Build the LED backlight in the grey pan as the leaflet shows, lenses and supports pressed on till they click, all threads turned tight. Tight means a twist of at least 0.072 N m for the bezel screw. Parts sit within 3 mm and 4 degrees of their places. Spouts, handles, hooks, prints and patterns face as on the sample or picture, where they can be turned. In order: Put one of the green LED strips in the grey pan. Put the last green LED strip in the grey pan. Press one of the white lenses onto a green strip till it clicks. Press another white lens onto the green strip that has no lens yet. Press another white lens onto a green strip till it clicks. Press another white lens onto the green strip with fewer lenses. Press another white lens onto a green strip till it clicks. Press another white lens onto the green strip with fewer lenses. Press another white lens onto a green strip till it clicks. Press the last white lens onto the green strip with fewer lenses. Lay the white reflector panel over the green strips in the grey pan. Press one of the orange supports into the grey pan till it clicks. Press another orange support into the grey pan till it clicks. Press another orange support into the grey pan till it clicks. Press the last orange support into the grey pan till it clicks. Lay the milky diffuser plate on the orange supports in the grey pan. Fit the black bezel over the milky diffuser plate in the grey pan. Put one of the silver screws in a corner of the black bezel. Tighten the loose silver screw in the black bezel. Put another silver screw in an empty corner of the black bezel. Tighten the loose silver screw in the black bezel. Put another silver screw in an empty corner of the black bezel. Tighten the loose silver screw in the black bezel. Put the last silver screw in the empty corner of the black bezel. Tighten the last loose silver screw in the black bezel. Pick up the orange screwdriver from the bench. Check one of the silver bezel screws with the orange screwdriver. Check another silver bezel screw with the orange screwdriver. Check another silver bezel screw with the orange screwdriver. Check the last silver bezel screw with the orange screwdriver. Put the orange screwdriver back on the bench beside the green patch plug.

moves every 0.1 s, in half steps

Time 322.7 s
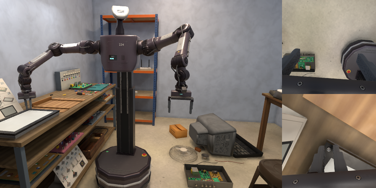C513 R286605570500600500586500551015e328494616 L558584494500600500401500514110e572467552

R501498503500490500500
R501498503500538500500
R503498503499576502500
R501498503499590502500
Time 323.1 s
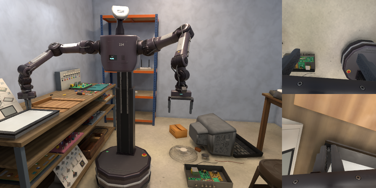C513 R286605570499600500598501518007e328493616 L558584494500600500401500514110e572467552

R503498503500592500500
R503498503500594500500
R503498503500594500500
R503498503498594499500
